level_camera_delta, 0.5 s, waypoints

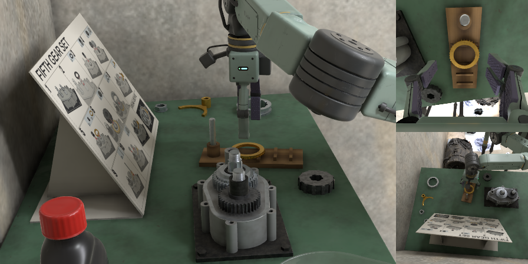R 70 445 1086, -1 100 -1, 18 1 98, 86. Base. Camera 527, -2 39 92, 100 5 0

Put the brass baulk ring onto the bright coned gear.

R501545505501498499500 B500500500
